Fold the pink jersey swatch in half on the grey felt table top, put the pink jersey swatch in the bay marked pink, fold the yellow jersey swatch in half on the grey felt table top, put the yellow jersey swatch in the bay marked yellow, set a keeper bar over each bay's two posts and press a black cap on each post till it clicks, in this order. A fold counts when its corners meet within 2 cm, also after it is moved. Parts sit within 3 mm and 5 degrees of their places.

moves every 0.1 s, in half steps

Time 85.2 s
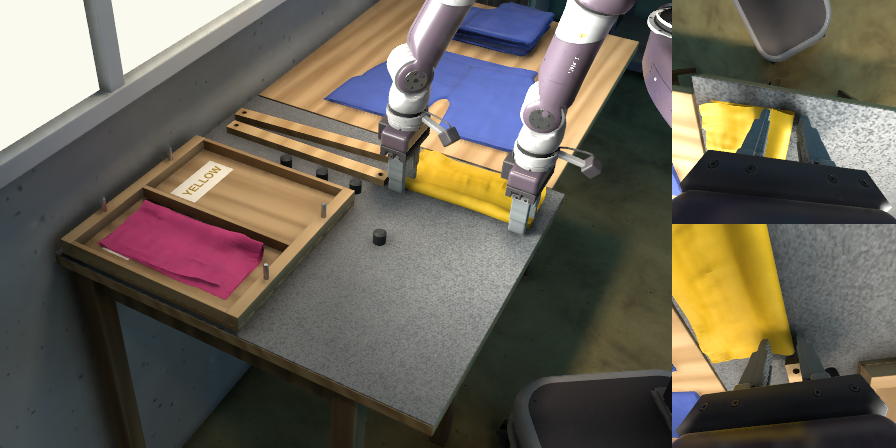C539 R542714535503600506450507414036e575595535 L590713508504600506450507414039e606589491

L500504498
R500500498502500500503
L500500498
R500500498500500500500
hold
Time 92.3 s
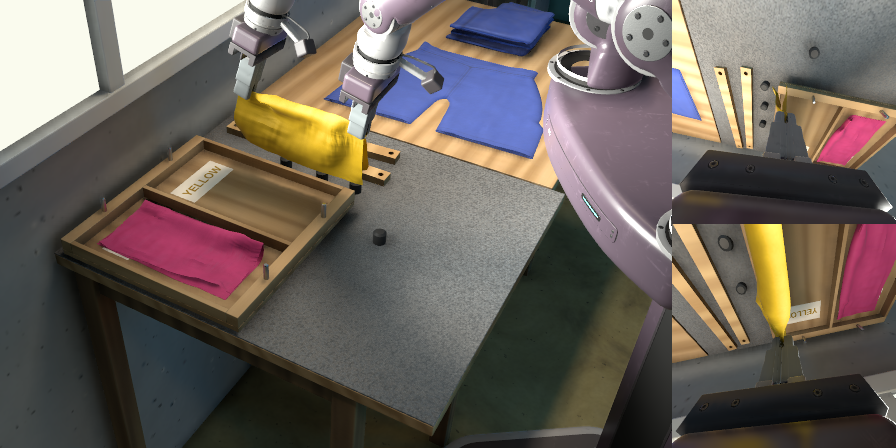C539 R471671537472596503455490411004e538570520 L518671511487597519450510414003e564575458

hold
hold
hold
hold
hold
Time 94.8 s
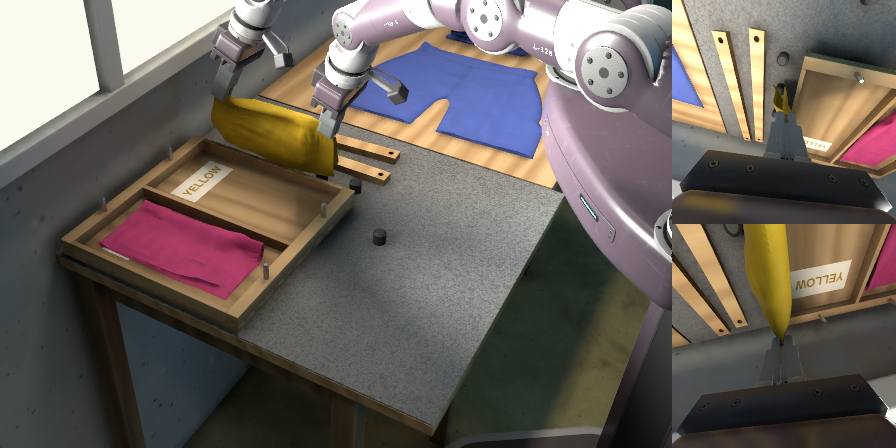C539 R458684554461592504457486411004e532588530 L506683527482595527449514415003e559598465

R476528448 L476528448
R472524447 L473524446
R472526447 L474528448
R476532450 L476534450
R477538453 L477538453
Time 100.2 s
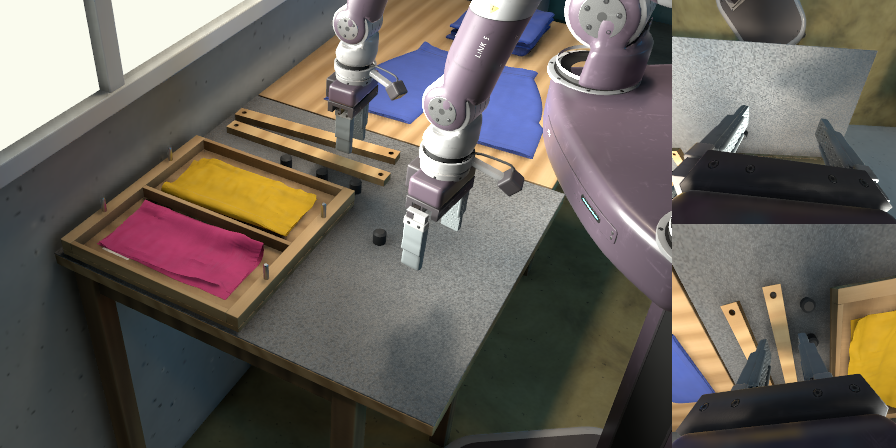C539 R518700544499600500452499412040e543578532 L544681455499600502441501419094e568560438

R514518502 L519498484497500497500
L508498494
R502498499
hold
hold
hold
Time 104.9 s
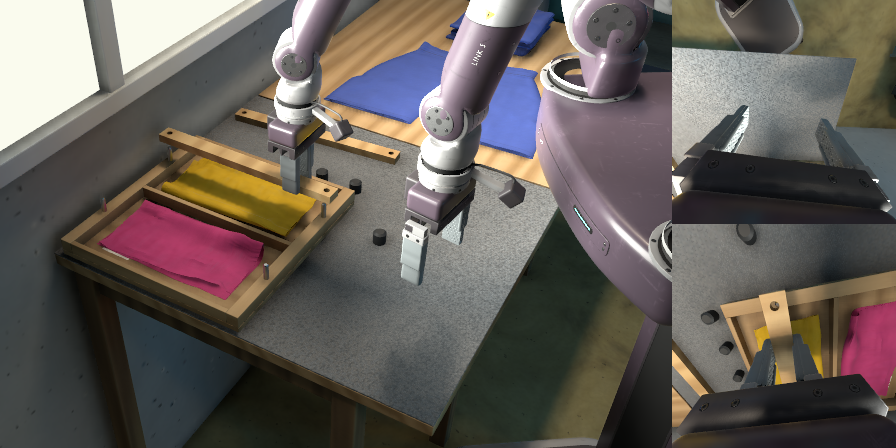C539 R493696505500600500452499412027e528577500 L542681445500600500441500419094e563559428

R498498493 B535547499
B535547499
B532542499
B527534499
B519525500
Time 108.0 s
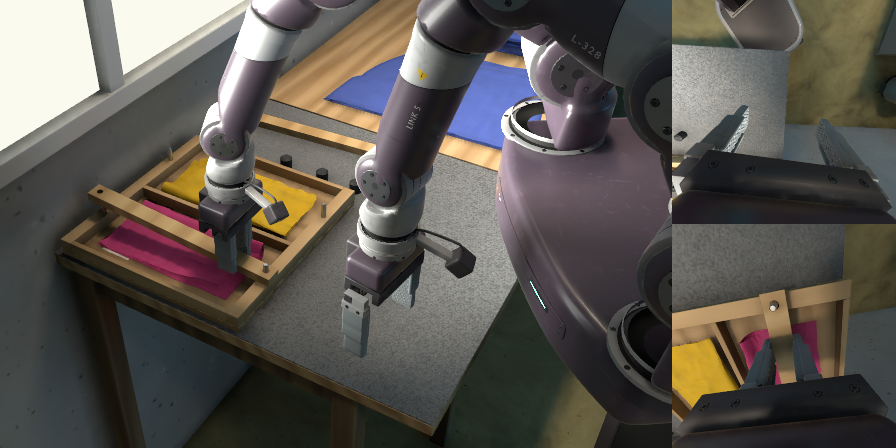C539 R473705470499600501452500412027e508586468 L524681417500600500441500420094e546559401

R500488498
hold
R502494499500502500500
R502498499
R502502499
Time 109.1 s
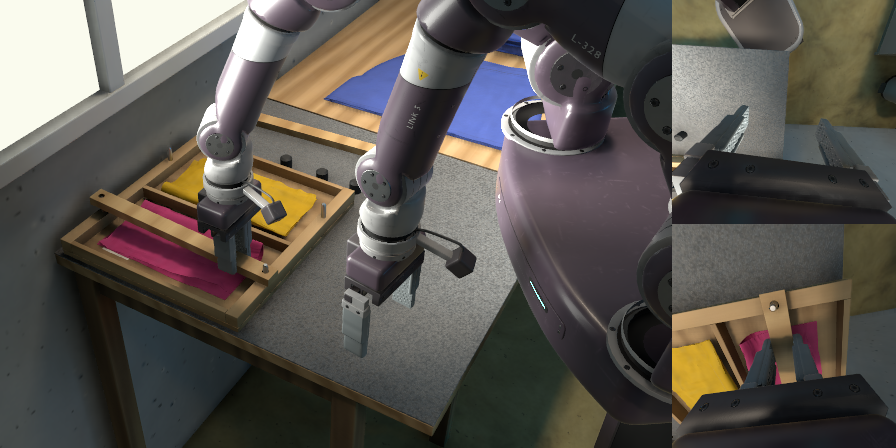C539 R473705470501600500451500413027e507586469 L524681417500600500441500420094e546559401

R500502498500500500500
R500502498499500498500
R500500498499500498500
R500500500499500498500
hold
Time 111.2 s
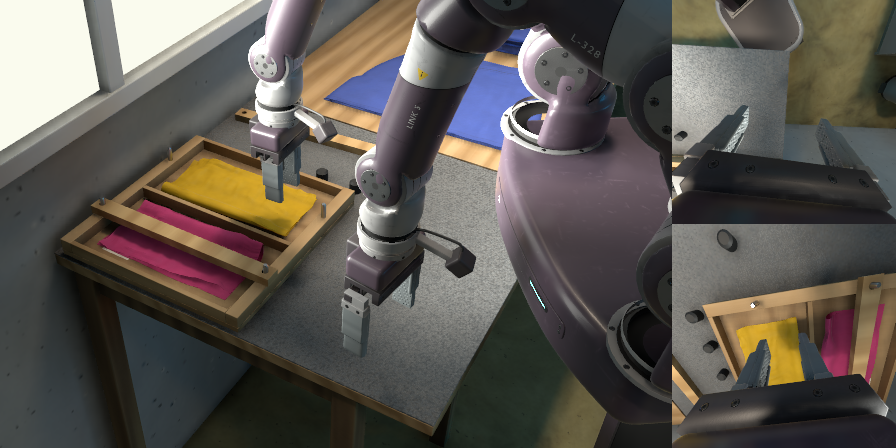C539 R491693502502600497454499411041e520573490 L524681417500600500441500420094e546559401

R558498595
R558498597502498500500
R558498597502498500500
R558498595504496501500
R558498595
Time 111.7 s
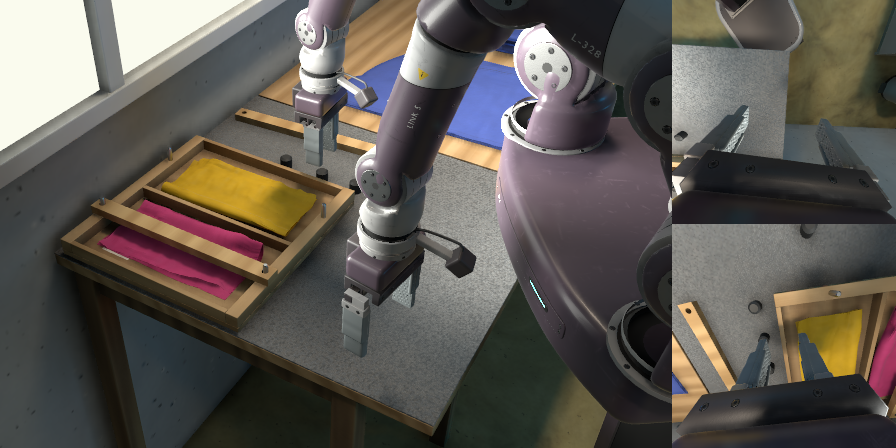C539 R505693527501600498456499410041e530573507 L524681417500600500441500420094e546559401

R558498595502498500500
R558498595502498500500
R558500595504498501500
R552512588
R544534571502498500500
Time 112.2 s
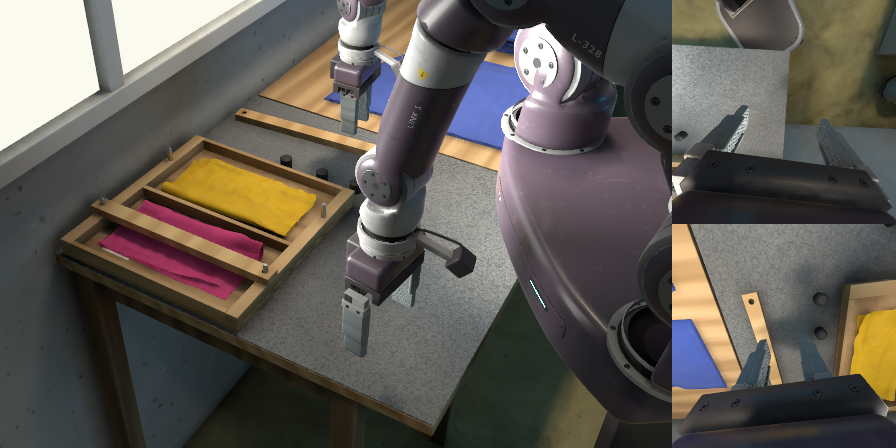C539 R519694552500600499458499409041e541578520 L524681417500600500441500420094e546559401

R532544552
R520542534
R512528518
R507512506
hold
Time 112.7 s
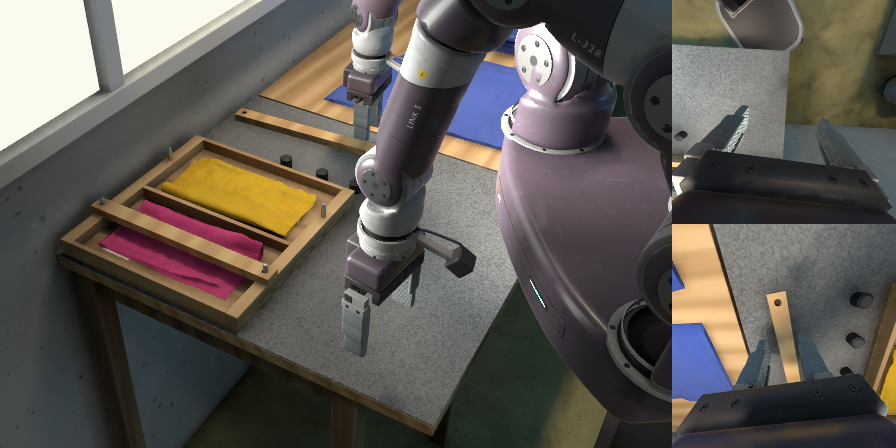C539 R524703560500600499458499409041e544587527 L524681417500600500441500420094e546559401

hold
hold
hold
R498516500
R496532499502500499500
R496538499
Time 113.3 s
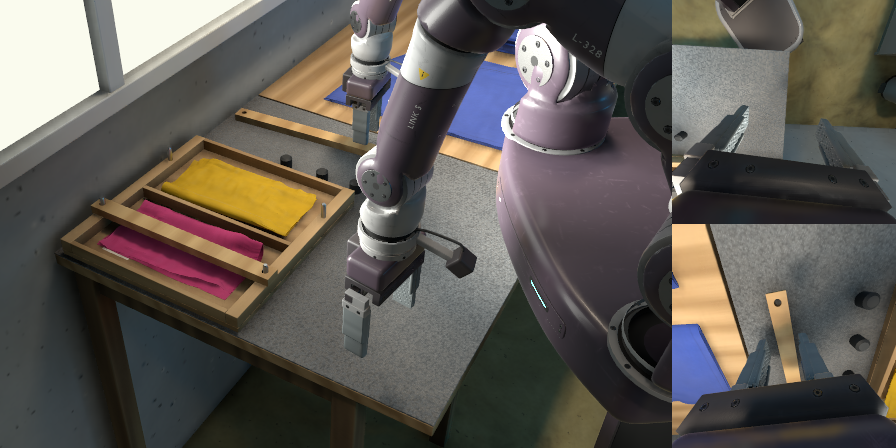C539 R523707560500600500458500409041e543590527 L524681417500600500441500420094e546559401

R496532499
R500528498
R502522499
R502512499
hold
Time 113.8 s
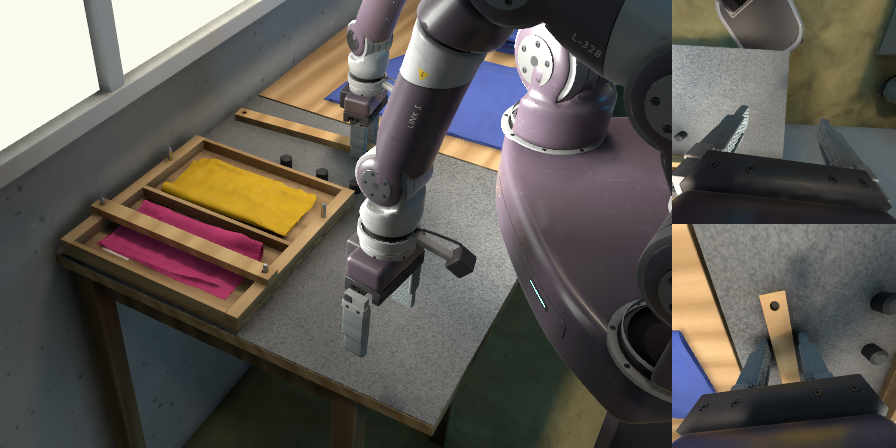C539 R523714560500600500458501409041e542596528 L524681417500600500441500420094e546559401

hold
R502498499500500500460
hold
hold
hold
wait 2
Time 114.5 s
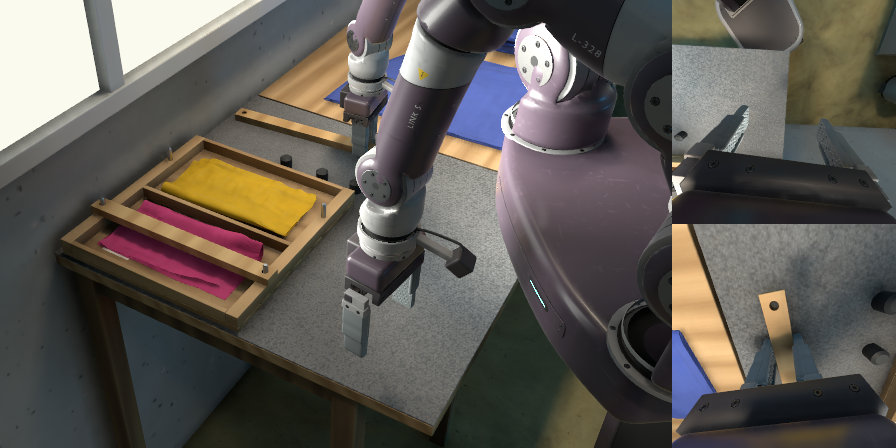C539 R523714560500600500458501409027e542597528 L524681417500600500441500420094e546559401

R500470498
R501440496
R495412488
R489406472
R471434443500502500500
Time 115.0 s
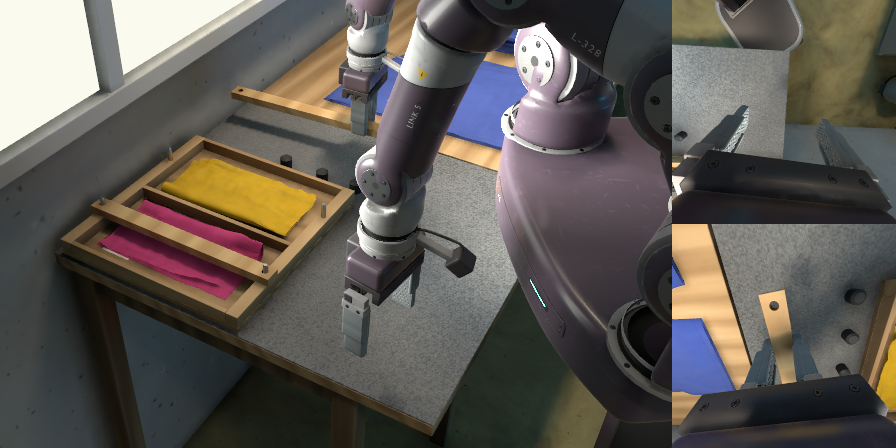C539 R522698558500600501458501409027e543583524 L524681417500600500441500420094e546559401

R453472416498504500500
R445492401498506501500
R441498398498506501500
R444500397500506502500
R446502397500504502500
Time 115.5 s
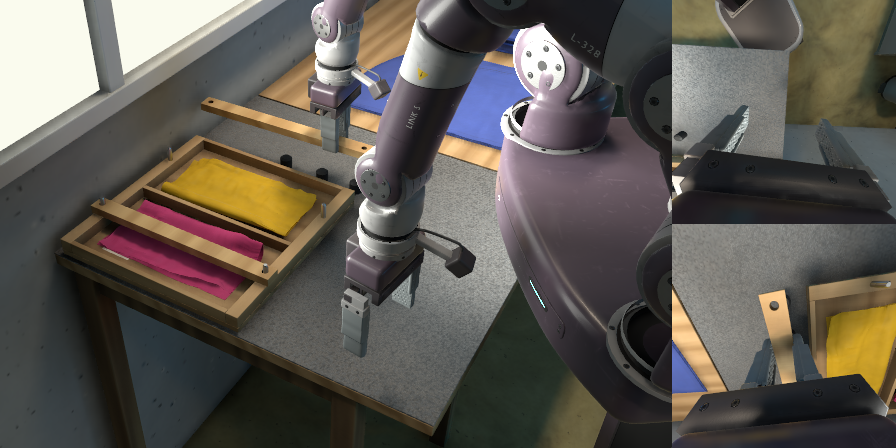C539 R508695534501600501454501411027e532576510 L524681417500600500441500420094e546559401

R447502402497504503500
R451502409497504503500
R461504428
R474506450
R488504474
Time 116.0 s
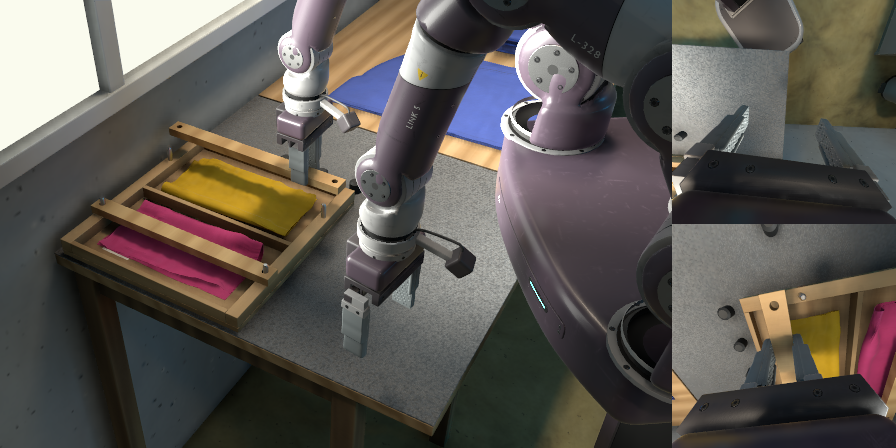C539 R497697514500600500452500412027e523576498 L524681417500600500441500420094e546559401

hold
R500498498
hold
hold
hold
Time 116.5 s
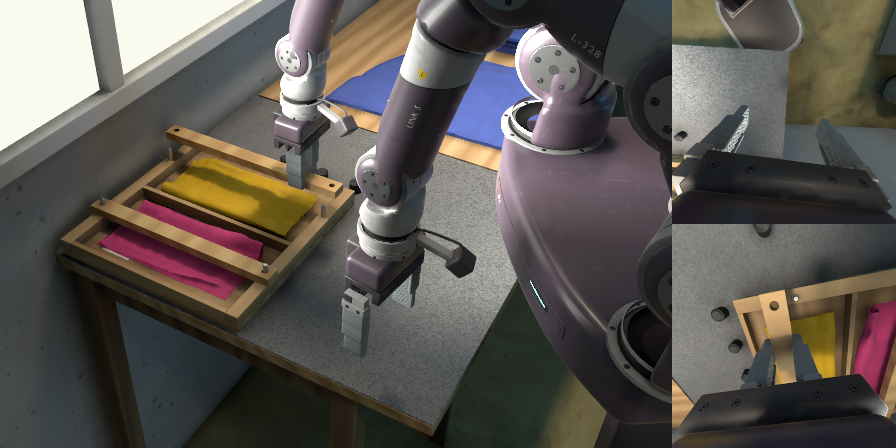C539 R496697513500600500452500412027e523576498 L524681417500600500441500420094e546559401

R490498481
R482498466
R485504469
R492510483
R498520493
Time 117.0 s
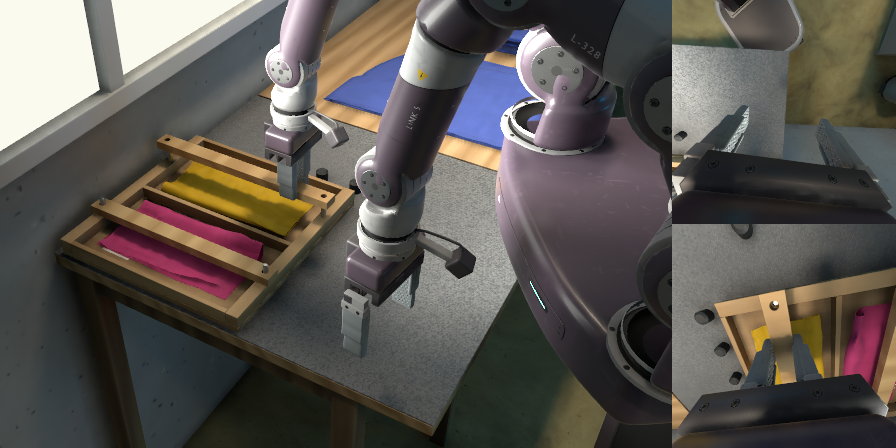C539 R493699507500600500452500412027e520577494 L524681417500600500441500420094e546559401

R500526498
R502530499
R500526500
R502514499
hold
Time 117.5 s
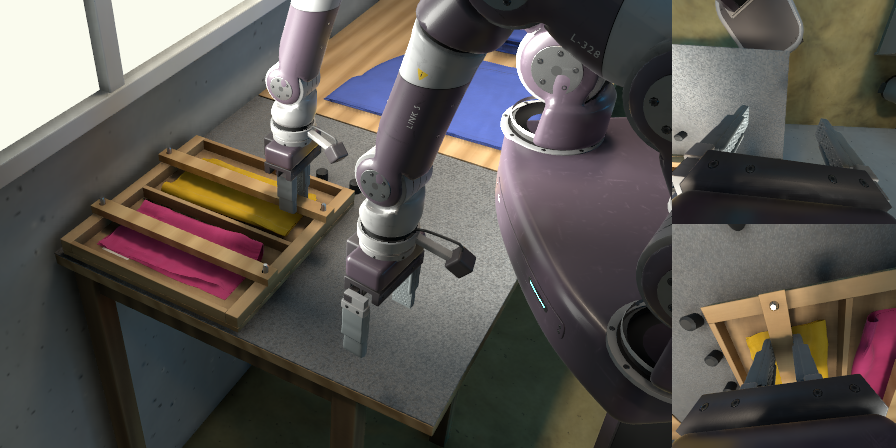C539 R493706507500600500452500412027e518583495 L524681417500600500441500420094e546559401

R502498499
hold
R500498498500500500510
hold
R502496499
R502484499
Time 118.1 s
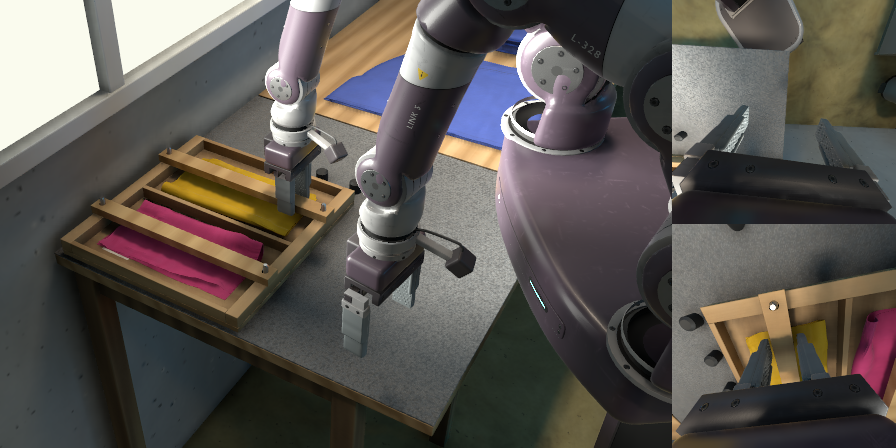C539 R493706507500600500452500412037e518583495 L524681417500600500441500420094e546559401

R502470499
R502454500
R503444505501500502500
R502452517506502508500
R501470529511502515500
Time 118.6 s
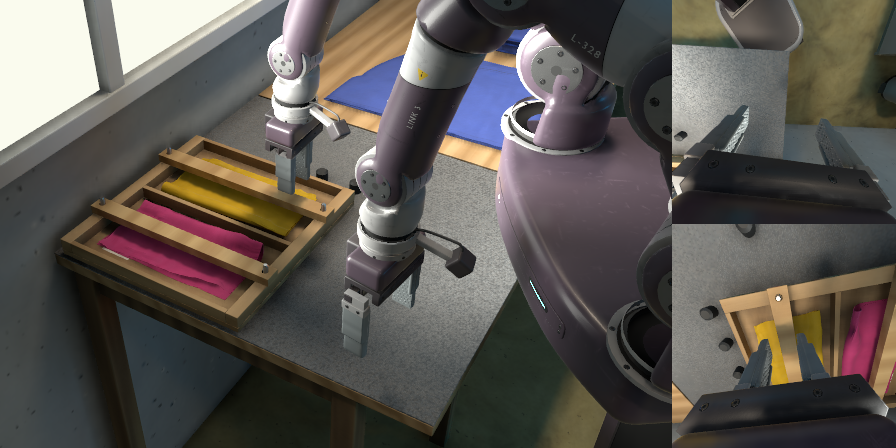C539 R493695509497600502451500413037e522574494 L524681417500600500441500420094e546559401

R498486539513504522500
R498494549516504527500
R499498551520504528500
R499498553520506528500
R501498554520506528500
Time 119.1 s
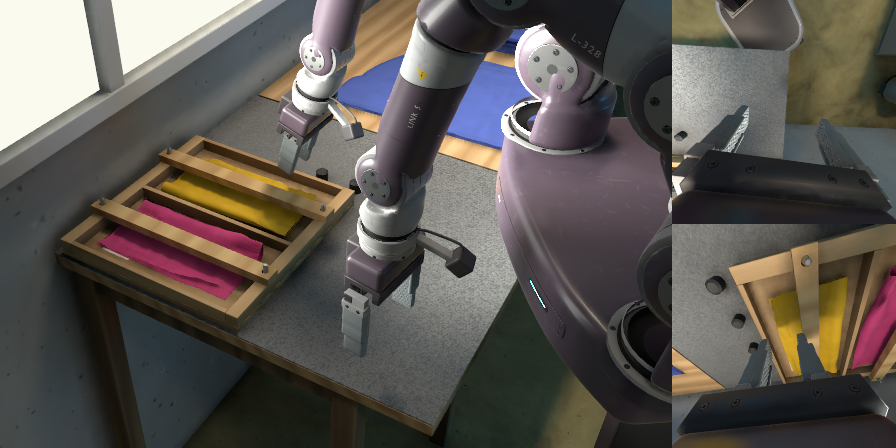C539 R492694522475595516448501415037e528573499 L524681417500600500441500420094e546559401

R501498554517504529500
R499496553517504529500
R500498549518504527500
R500502548516504525500
R501510546513502520500
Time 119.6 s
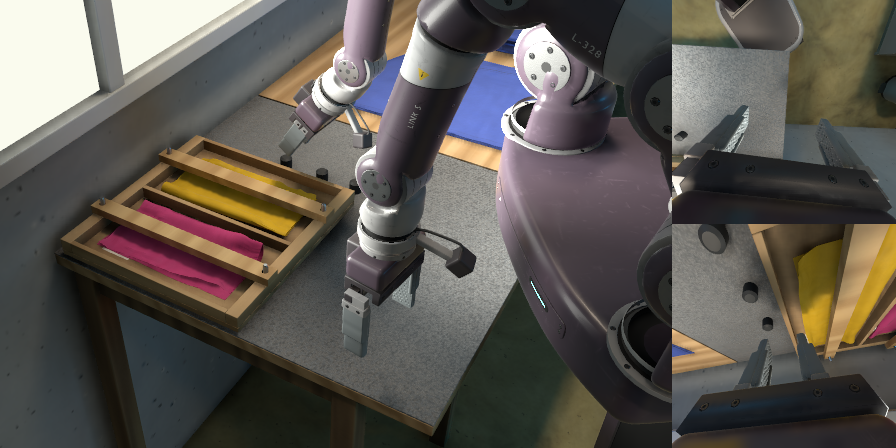C539 R491694536453583531444500417037e533578506 L524681417500600500441500420094e546559401

R498528547
R492540547
R484534539
R481524526
R489510512
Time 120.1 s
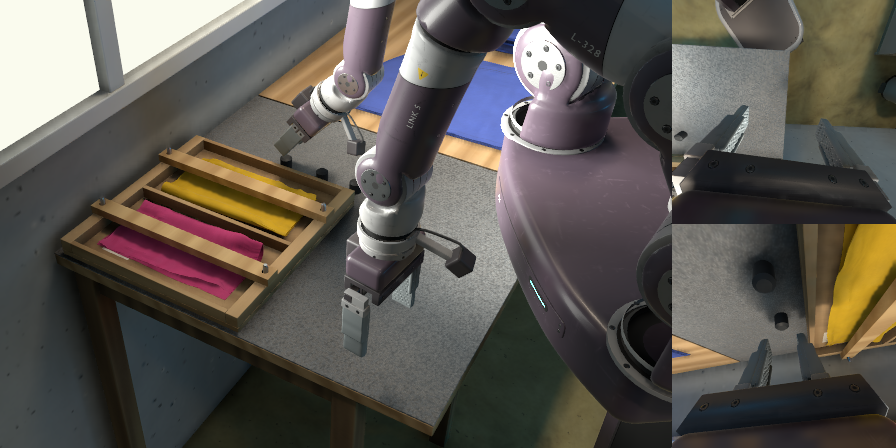C539 R488702547450580533444500417037e532589513 L524681417500600500441500420094e546559401

hold
hold
hold
R500498498
hold
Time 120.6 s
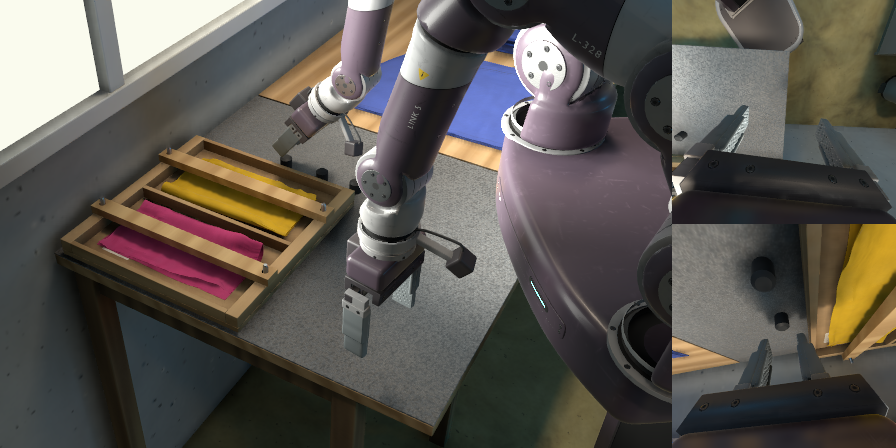C539 R487703547450580534444500417037e532590513 L524681417500600500441500420094e546559401

hold
hold
R503514497
R503530495
R503536495
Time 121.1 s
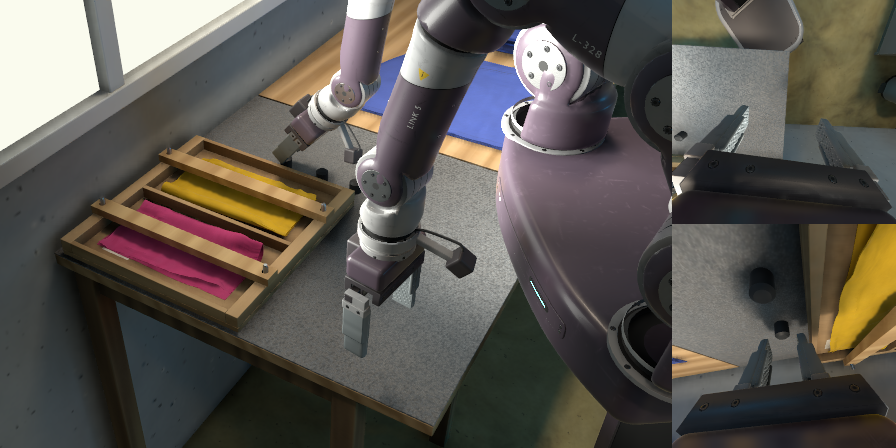C539 R487707547450580534444500417037e531593513 L524681417500600500441500420094e546559401

R503528497
R502514499
hold
R502498499
R502498499500502500464
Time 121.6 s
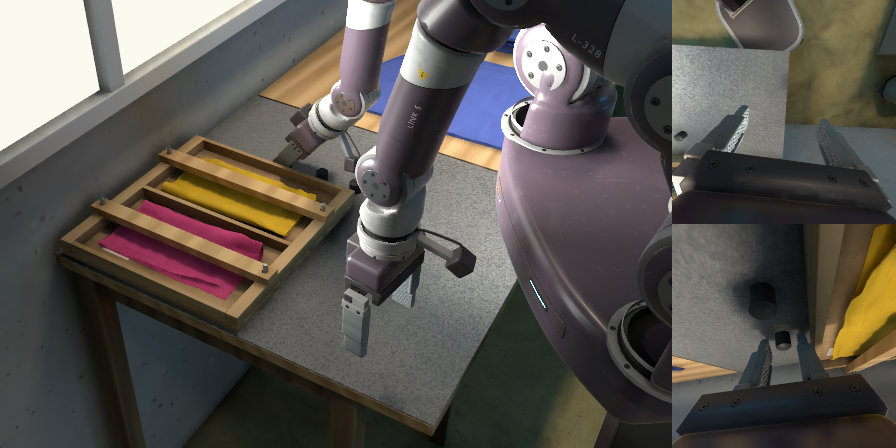C539 R488710546450580534444500417035e531597514 L524681417500600500441500420094e546559401

hold
hold
hold
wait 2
R502468499
R500438498
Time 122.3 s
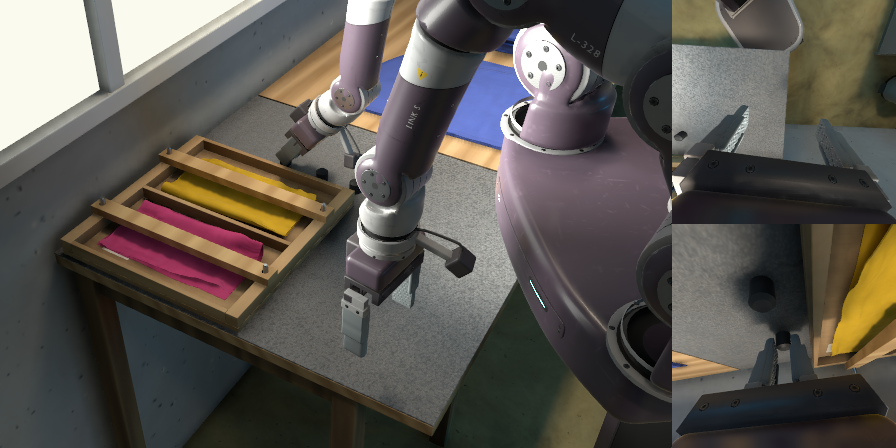C539 R488706547450580534443500418021e531595513 L524681417500600500441500420094e546559401

R496412493502502499500
R484404483505502495500
R453428465505496495500
R423462445505490497500
R407484435502484500500
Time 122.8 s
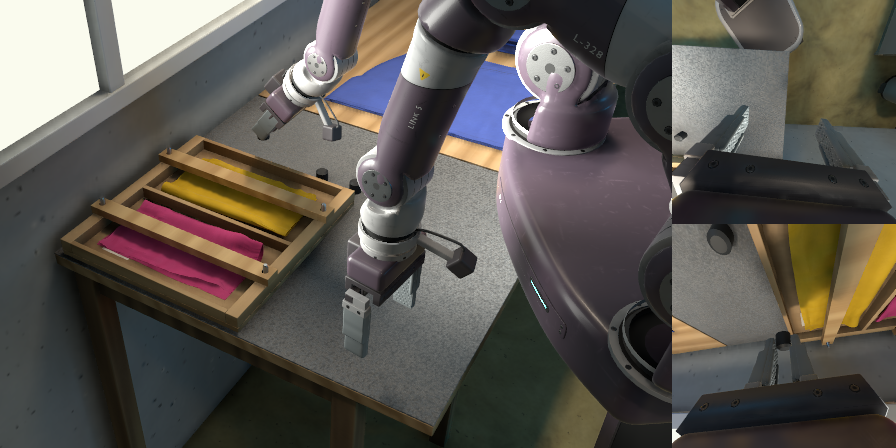C539 R476690538451580536446505416021e528579503 L524681417500600500441500420094e546559401

R402492430497482503500
R402494430497480503500
R405494428497480503500
R407494429497480503500
R405494428497482503500
